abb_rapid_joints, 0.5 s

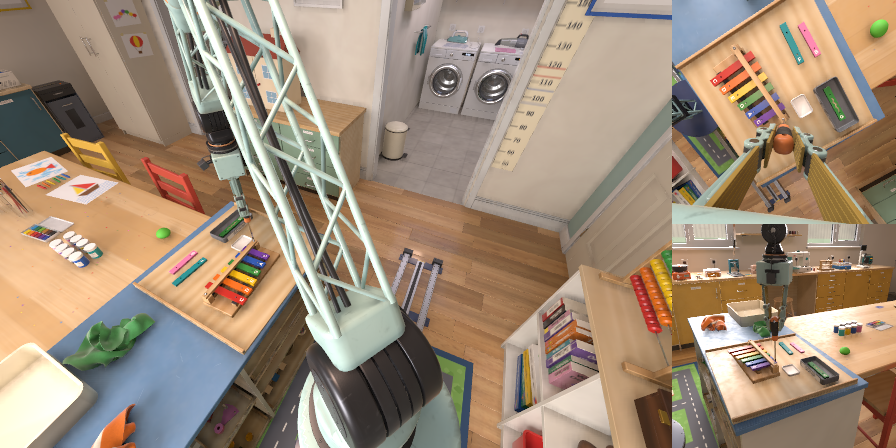R joints 32 39 109 0 33 98, 655 -383 1012, 0 0 -100, 77 -64 0, 31. Torso joints 214. Camera 17 136 1648, 32 -65 -69, -90 -44 0
MoveAbsJ [31.5,38.6,108.7,0.0,32.5,98.3], vmax, fine, tool0;
g_MoveTo 30.9;
Set_torso [214.0];

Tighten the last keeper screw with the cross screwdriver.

MoveAbsJ [31.5,38.6,108.8,-0.5,32.6,53.0], vmax, fine, tool0;
g_MoveTo 0.2;
